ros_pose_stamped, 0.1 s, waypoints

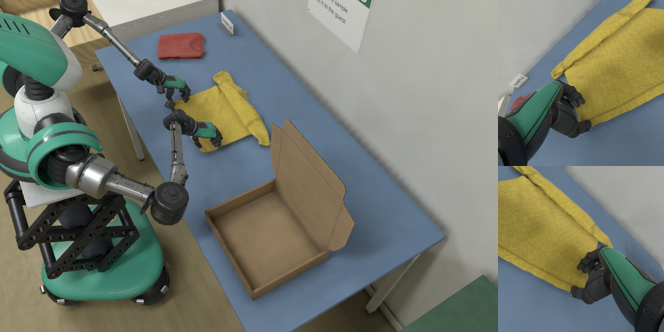R 509 -115 26, 1 1 -100, 100 0 1, 36, tips 15 21 124, 21 72 125, 4 73 125, -13 73 121, -28 75 109. L 513 138 26, 0 0 -100, -100 1 0, 36, tips 15 -21 124, 21 -72 125, 4 -72 126, -12 -72 122, -28 -74 109. Base. Camera 133 -1047 1194, 31 52 -80, 86 -50 1
right_pose: {position: {x: 0.5087, y: -0.1151, z: 0.0257}, orientation: {x: 0.707, y: 0.708, z: 0.005, w: 0.000}}
right_gripper: {position: 0.0364}
right_thumb: {thumb_x: 0.0153, thumb_y: 0.0210, thumb_z: 0.1242}
right_index: {index_x: 0.0209, index_y: 0.0722, index_z: 0.1253}
right_middle: {middle_x: 0.0041, middle_y: 0.0727, middle_z: 0.1250}
right_ring: {ring_x: -0.0126, ring_y: 0.0729, ring_z: 0.1215}
right_little: {little_x: -0.0278, little_y: 0.0747, little_z: 0.1094}
left_pose: {position: {x: 0.5130, y: 0.1380, z: 0.0255}, orientation: {x: -0.705, y: 0.710, z: 0.000, w: 0.002}}
left_gripper: {position: 0.0361}
left_thumb: {thumb_x: 0.0151, thumb_y: -0.0211, thumb_z: 0.1243}
left_index: {index_x: 0.0208, index_y: -0.0720, index_z: 0.1252}
left_middle: {middle_x: 0.0041, middle_y: -0.0724, middle_z: 0.1255}
left_ring: {ring_x: -0.0125, ring_y: -0.0725, ring_z: 0.1215}
left_little: {little_x: -0.0276, little_y: -0.0744, little_z: 0.1094}
base: {forward: 0.0000, left: 0.0000, turn_left: 0.000}

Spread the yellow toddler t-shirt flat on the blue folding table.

right_pose: {position: {x: 0.5084, y: -0.1159, z: 0.0223}, orientation: {x: 0.708, y: 0.706, z: 0.012, w: 0.004}}
right_gripper: {position: 0.0366}
right_thumb: {thumb_x: 0.0154, thumb_y: 0.0208, thumb_z: 0.1242}
right_ring: {ring_x: -0.0125, ring_y: 0.0724, ring_z: 0.1214}
right_little: {little_x: -0.0278, little_y: 0.0748, little_z: 0.1094}
left_pose: {position: {x: 0.5122, y: 0.1363, z: 0.0211}, orientation: {x: -0.705, y: 0.710, z: -0.005, w: 0.003}}
left_thumb: {thumb_x: 0.0152, thumb_y: -0.0210, thumb_z: 0.1243}
left_little: {little_x: -0.0277, little_y: -0.0745, little_z: 0.1094}
base: {forward: -0.0003, left: 0.0001, turn_left: 0.001}
